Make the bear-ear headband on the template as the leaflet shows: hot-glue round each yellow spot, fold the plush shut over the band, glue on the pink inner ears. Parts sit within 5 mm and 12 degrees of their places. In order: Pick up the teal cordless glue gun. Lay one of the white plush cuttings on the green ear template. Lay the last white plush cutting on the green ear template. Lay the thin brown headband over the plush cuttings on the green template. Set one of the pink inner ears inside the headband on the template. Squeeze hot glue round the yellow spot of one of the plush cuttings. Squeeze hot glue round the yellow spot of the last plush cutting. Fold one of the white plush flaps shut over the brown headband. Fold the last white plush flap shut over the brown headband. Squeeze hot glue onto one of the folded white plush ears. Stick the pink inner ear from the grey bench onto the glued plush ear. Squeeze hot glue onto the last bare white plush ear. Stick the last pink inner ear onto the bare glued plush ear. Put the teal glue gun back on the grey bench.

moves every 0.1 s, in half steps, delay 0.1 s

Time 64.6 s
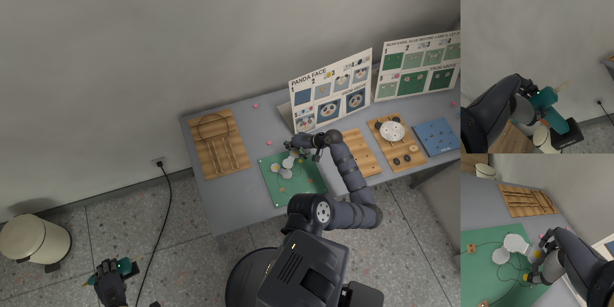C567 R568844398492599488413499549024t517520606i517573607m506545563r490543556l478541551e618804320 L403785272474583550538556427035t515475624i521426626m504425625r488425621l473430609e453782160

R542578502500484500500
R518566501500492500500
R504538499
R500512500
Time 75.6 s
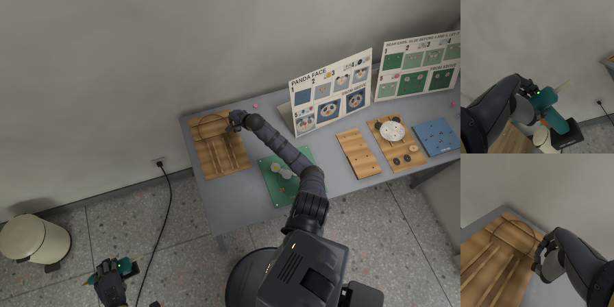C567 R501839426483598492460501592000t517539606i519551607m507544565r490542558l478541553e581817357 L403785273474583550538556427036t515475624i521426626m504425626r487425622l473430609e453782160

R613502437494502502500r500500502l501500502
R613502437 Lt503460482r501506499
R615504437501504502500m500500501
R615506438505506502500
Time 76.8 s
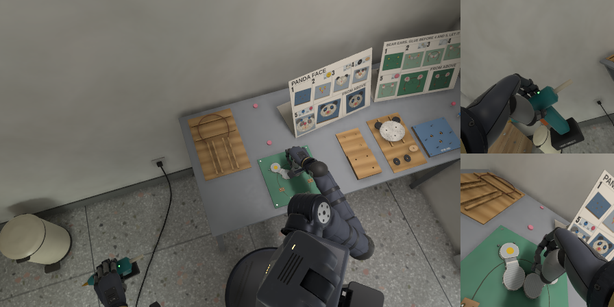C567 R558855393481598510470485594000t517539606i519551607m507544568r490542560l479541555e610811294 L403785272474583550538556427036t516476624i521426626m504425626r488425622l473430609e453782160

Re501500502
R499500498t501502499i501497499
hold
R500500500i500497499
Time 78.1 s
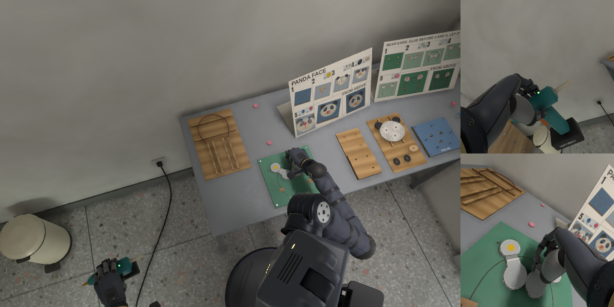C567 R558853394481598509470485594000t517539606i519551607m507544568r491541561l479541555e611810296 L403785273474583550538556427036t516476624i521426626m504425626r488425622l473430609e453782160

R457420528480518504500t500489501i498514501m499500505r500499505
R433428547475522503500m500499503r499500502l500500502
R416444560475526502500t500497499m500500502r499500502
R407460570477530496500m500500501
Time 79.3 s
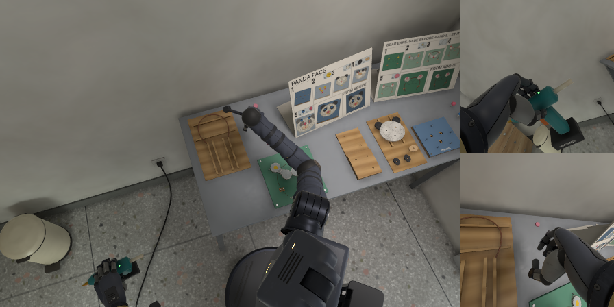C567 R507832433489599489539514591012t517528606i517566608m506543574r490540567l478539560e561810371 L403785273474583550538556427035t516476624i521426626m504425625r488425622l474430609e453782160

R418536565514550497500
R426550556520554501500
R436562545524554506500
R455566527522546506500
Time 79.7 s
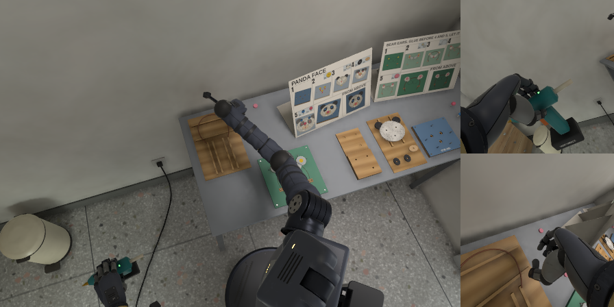C567 R492841447490599504571504570012t517528606i517566608m506543574r490540567l479539559e535806373 L403785273474583550538556427035t516476624i521426626m504425625r488425622l474430609e453782160

R472560511519534505500
R487540501512518504500
hold
R499504498501500502500
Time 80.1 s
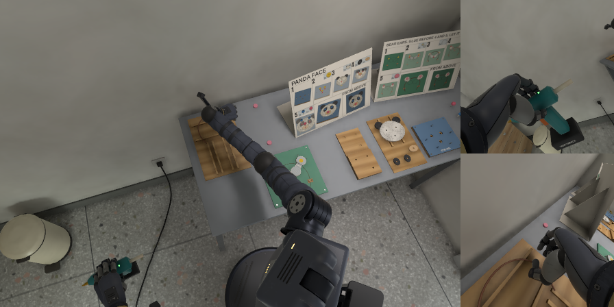C567 R487850451490598518584499554012t517528606i517566608m506543574r490540567l479539559e528805371 L403785273474583550538556427035t516476624i521426626m504425625r488425622l474430609e453782160

hold
R499504498t500501500
R500516496500502500500t500504499i501496498m500500499r500500499
R503530492500504500500t500502500i500498500m500500501
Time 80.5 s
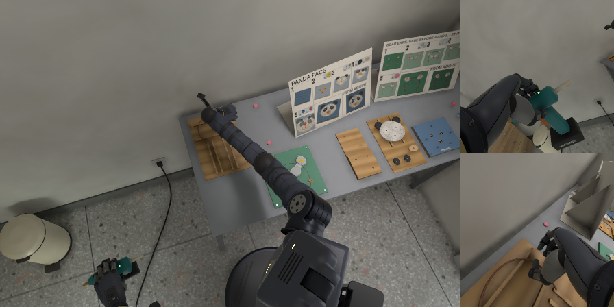C567 R487851450489598518584500554011t517528606i517566608m506543574r490540567l479539559e528806370 L403785273474583550538556427035t516476624i521426626m504425625r488425622l474430609e453782160

R503536492500504500500t501504499i501495498m500500499l500500499
R502536495501504502500t500500501i500500501m500500501l500500501
R501530497t500503499i500497499m500500499r500500499l500500499
R501522497t500499501i500502501m500500501r501500500l500500501 Lm501511497l499501500
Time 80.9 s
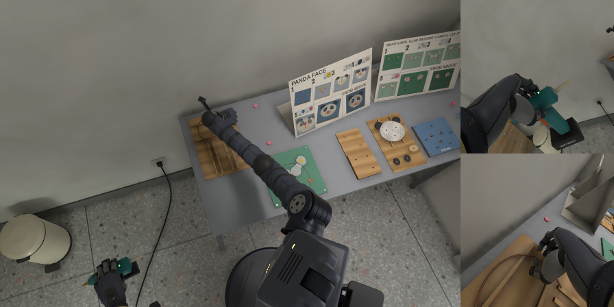C567 R487859449489598518586500551006t518531606i518562607m506543574r490540566l479539559e527807369 L403785273474583550538556427035t516476624i521426626m504425625r488425622l474430609e453782160

R501512497
R500504500t500498501i500502501r500500501
hold
hold
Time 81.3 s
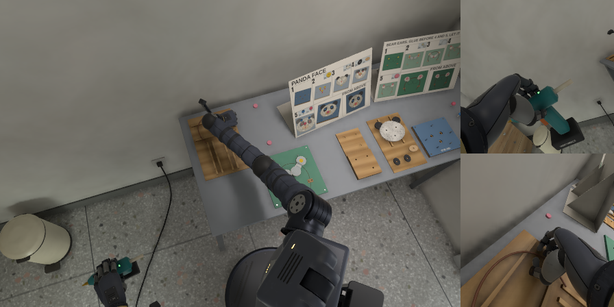C567 R487861449489598518586500551008t518531607i518564608m506543574r490540566l478539560e526807368 L403785273474583550538556427035t516476624i522426626m505425625r488425622l473430609e453782160

hold
hold
R502498499
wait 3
Rt500505500i500495500
hold
Ri501495500
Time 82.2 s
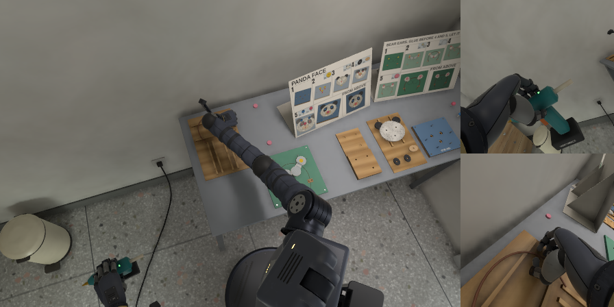C567 R487861449489598518586500551003t518534607i518560608m506543574r490540566l478539560e527807368 L403785273474583550538556427035t516476624i522426626m505425625r488425622l473430609e453782160

Ri501495500 Ll501500500
Ri501495500
Rt500501500i500495500
Rt500502500i500495500 Ll500502500
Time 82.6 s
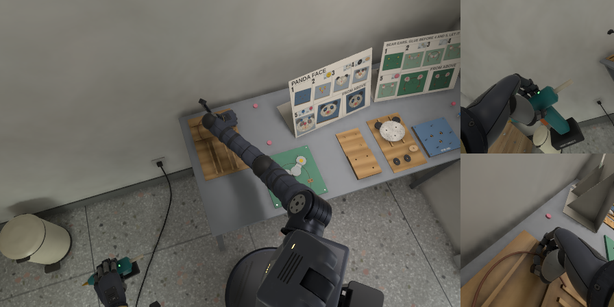C567 R487861449489598518586500551000t518536607i519555608m506543574r490540566l478539560e527807368 L403785273474583550538556427035t516476624i522426626m505425625r488425622l474430609e453782160

Rt500503500
Rt500503499
Rt500500499i500499499
Rt500503498i501495497m500500499r500500499l501500499
Rm500500497r500500497l501500497
R502492499t500504498i501495497
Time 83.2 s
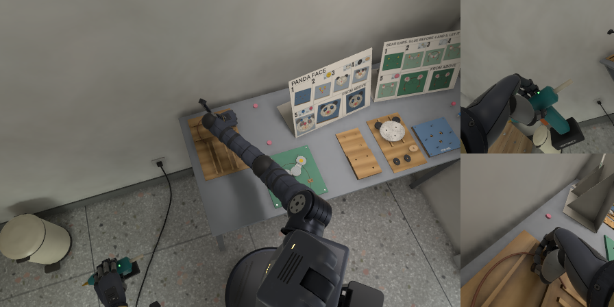C567 R487861449489598518586500551000t518537606i519552608m506543573r490540565l479539559e527807368 L403785273474583550538556427035t516476624i522426626m505425625r488425622l474430609e453782160

R502480499t500505498i501494497m500500497r500500497l500500497
R501464502m500500497r500500497l500500497
R501448502m500500497
R504436499m500500497r500500497l501501498e516496513
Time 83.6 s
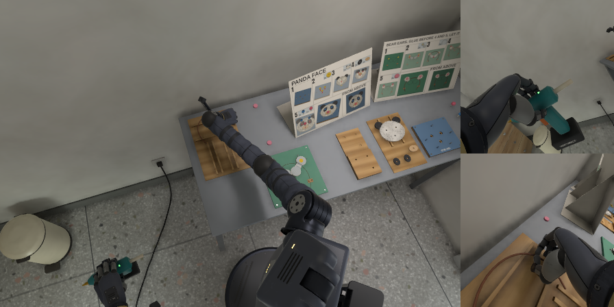C567 R487854449489598519586500551000t518537607i519551608m507543569r490540561l479539555e528807369 L403785273474583550538556427035t516476624i522426626m505425625r488425622l474430609e453782160

R508430493501500504500t501506497m500500497r500500497l501501498e526500511
R524444480505500507500i501495496m500500497l500501498
R546470460506498510500t501507496i501494496m500500497r500501497l500500498
R569494442506498510500t501508495i502493495m500500497l500501498
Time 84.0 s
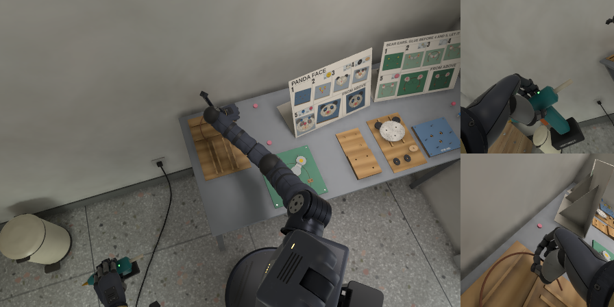C567 R492843445484596521585502552000t518537607i519551608m507543566r490540558l479540553e538811369 L403785273474583550538556427035t516476624i522426626m505425625r488425622l474430609e453782160

R585506433506498509500t501510494i502492494m500501498
R594514428505498507500t501511494i502491494r500501499l500501499
R597514426502496506500t501512493i502490493m500501499e618536444
R601512429501496504500r499501499e616524440
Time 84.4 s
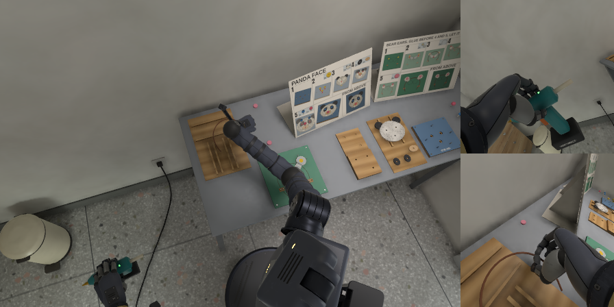C567 R510844430478594525584505554000t518537607i519551608m507544563r490541557l478541551e562821358 L403785273474583550538556427035t516476624i522426626m505425625r488425622l474430609e453782160

R602508431r499501499e609516434
R603506430499498503500r499502499e603510430
R604504432496498501500e599502425
R605500434e593494421
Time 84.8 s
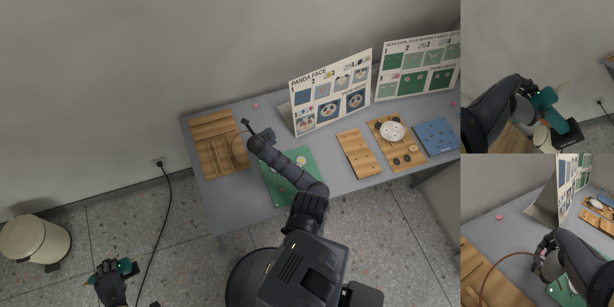C567 R532845415476594524583507556000t518537607i519551608m507545563r490543556l478541551e584823343 L403785273474583550538556427035t516476624i522426626m505425625r488425622l474430609e453782160

R604498437497498499500e589484417
R604496437495498498500e583476412
R604496437495500498500e577470408
R604496437495502498500e572462406
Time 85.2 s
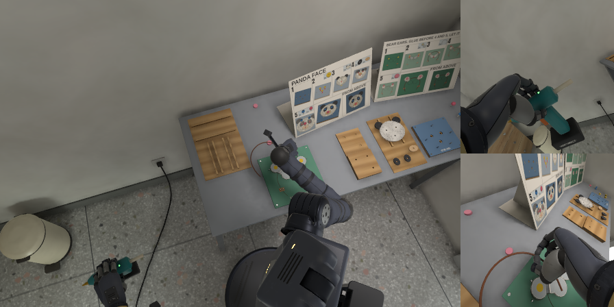C567 R554844401476595521582508556000t518537607i519551608m507545563r489543556l478541551e603818324 L403785273474583550538556427035t516476624i522426626m505425625r488425622l474430609e453782160

R603498439492502497500t501510494i502491494e564456403
R598510443491504495500t501511493i502490493e549454407
R589532449489506494500t501510494i502491494e535460417
R564548461491506495500t501509495i502492495e518474439
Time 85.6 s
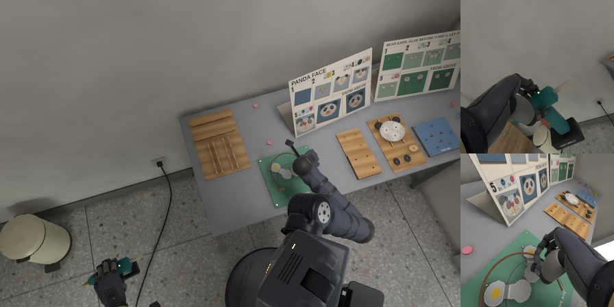C567 R575847389480597516584509554000t518537607i519551608m507545563r489543556l478541551e614809305 L403785272474583550538556427035t516476624i522426626m505425625r488425622l474430609e453782160

R534552482495504498500t501508496i501493496
R511542496t501505497i501495497
R502522499
hold
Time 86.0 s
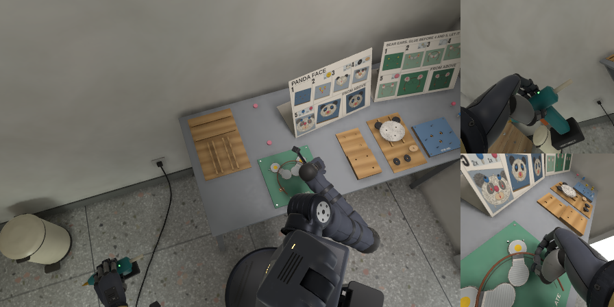C567 R579855386481597514585509552000t518537606i519551609m507545563r489543556l478541551e614809300 L403785273474583550538556427035t516476624i522426626m505425625r488425622l474430609e453782160

hold
hold
hold
hold
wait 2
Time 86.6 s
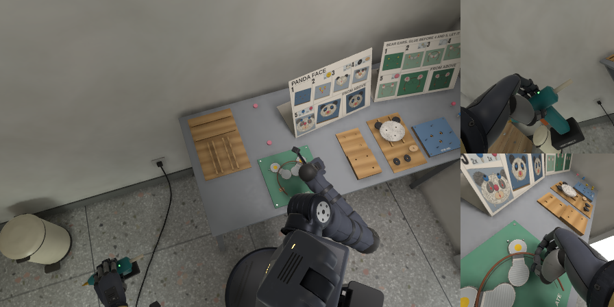C567 R579855386481597514585509552000t518537606i519551608m507545563r489543556l478541551e614809300 L403785273474583550538556427035t516476624i522426626m505425625r488425622l474430609e453782160

R502506499499498503500
R504514499499496507500
R504516499499496507500
R504514499499496507500
R502514499
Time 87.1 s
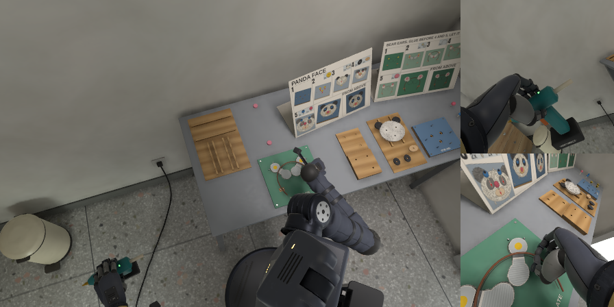C567 R579858386477596512583513554000t518537606i519551609m507545563r489543556l478541551e614808298 L403785273474583550538556427035t516476624i522426626m505425625r488425622l474430609e453782160

R500514500
R500512500
R500510500
R500506500
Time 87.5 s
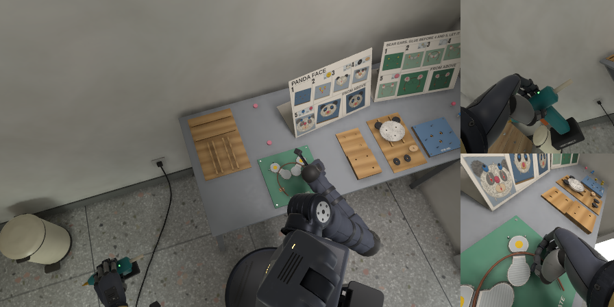C567 R579861386475596512583514555000t518537606i519551609m507545563r489543556l478541551e613808297 L403785273474583550538556427035t516476624i522426626m505425625r488425622l474430609e453782160

hold
R502500499
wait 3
Rt500503499i500497498
Rt501500500i500499500
Rt500498500i500501500
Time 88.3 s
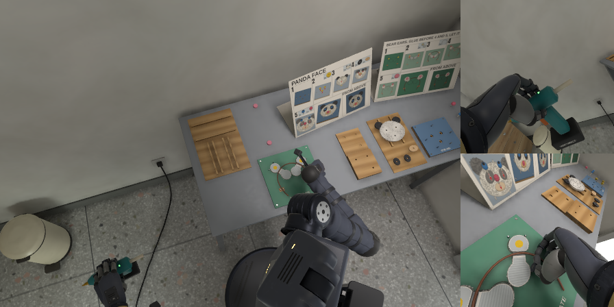C567 R579861386475596512583514555000t518537607i519551609m507545563r489543556l478541551e613808297 L403785273474583550538556427035t516476624i522426626m505425625r488425622l474430609e453782160

Rt500497500i500503500
Rt500496500i500505500
Rt500494501i499509500m500500502r500498502l500499502
Rt500498500m500499507r500499504l500499503
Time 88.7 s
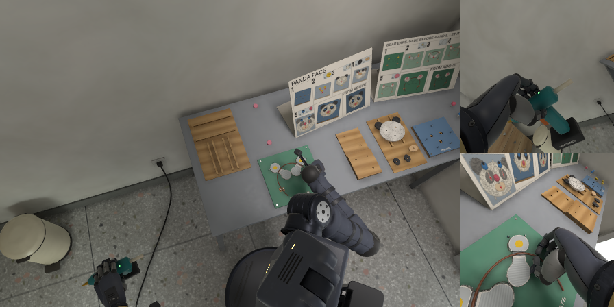C567 R579861386476596512583514555003t518533607i519557609m507545563r490543556l478541551e613808297 L403785273474583550538556427035t516476624i522426626m505425625r488425622l474430609e453782160

Rm500499509r500498507
Ri500501499l501499505
Rm499500504r500500504
Rm499500503r500500502l501499504
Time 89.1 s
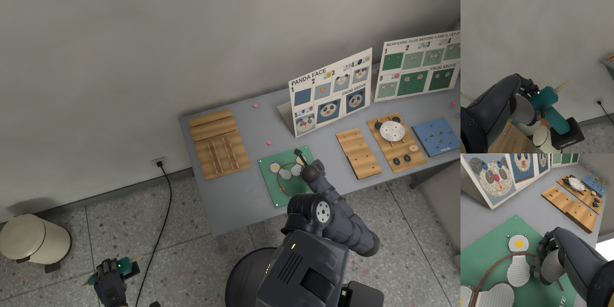C567 R579861386476596512583514555005t518532606i518561608m507543572r490541563l478540557e613808297 L403785273474583550538556427035t516476624i522426626m505425625r488425622l474430609e453782160

Rr500500502
Rm500500501l500500502
Rr500500501
R500488500r500499501
R500468500e512488508
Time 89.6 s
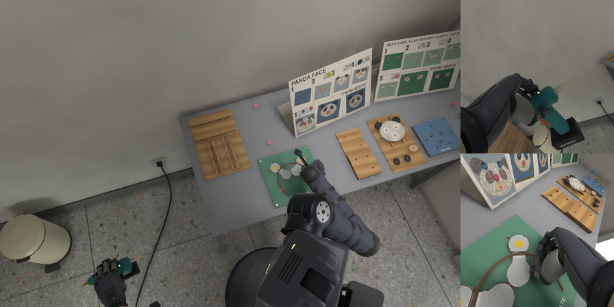C567 R579860386476596512583514555005t518532606i518561608m506543574r490541565l478539559e613808297 L403785273474583550538556427035t516476624i522426626m505425625r488425622l474430609e453782160

R489448511504496499500
R467434531510488498500
R442440554514480498500
R424458574516478498500e489520591
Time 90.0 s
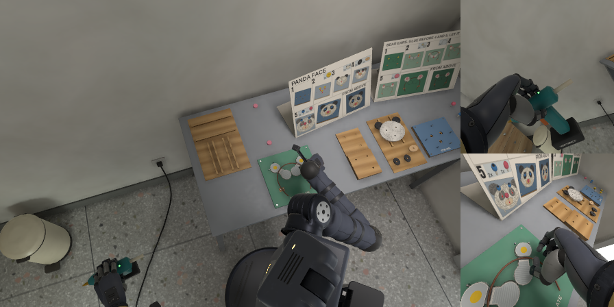C567 R573848392475596516578510562005t518532606i518561608m506543574r490540566l478539560e615808305 L403785272474583550538556427035t516476624i522426626m505425625r488425622l474430609e453782160

R416476586514478497500e478524606
R413486589513480495500e467524610
R416490590512480493500e459520607
R419492593511482491500e455512607
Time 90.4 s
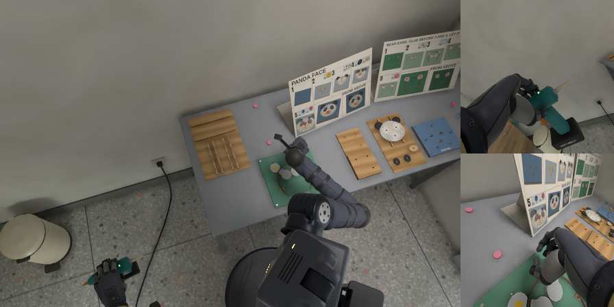C567 R554844411476595522568500574005t518532606i518561608m506543574r490540566l478539560e609813328 L403785273474583550538556427035t516476624i522426626m505425625r488425622l474430609e453782160

R425492597510482492500e451502604
R428494600508482493500e449496598
R433496602505484496500e447490593
R438498607504484499500e446482586
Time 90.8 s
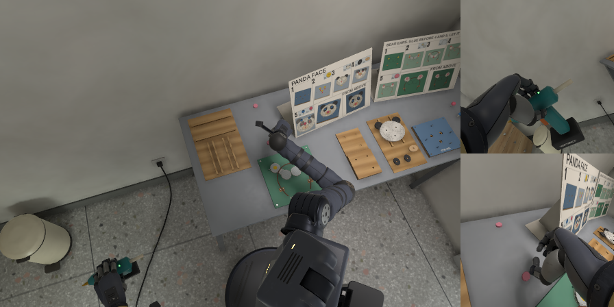C567 R539843432479595524557492581005t518532606i518561608m506543574r490540566l478539560e597812350 L403785273474583550538556427035t516476624i522426626m505425625r488425622l474430609e453782160

R444502611503484501500e446478580
R451508613500484504500e445476572
R457516612499484509500e444478564
R462528610499486513500e440478554
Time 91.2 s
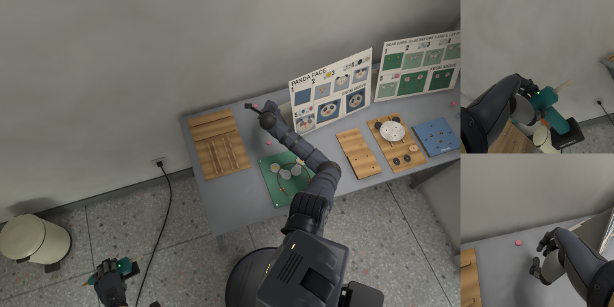C567 R528845457474594521548493588005t518532606i518561608m506543574r490540566l478539560e585807366 L403785273474583550538556427035t516476624i522426626m505425625r488425622l474430609e453782160

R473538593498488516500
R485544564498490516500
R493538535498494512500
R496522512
